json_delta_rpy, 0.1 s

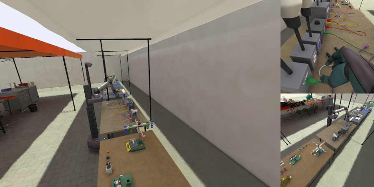R 516 294 88, 55 -11 -83, -19 -98 0, 15, tips 15 25 125, 15 68 125, 6 43 73, -10 40 66, -21 39 59. Base. Camera 226 -2296 882, 28 92 -27, 95 -30 -5

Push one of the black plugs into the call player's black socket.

{"arm": {"position": {"x": -6.0, "y": -10.8, "z": -0.7}, "rotation": {"roll": 0.0, "pitch": 0.0, "yaw": -3.9}}}
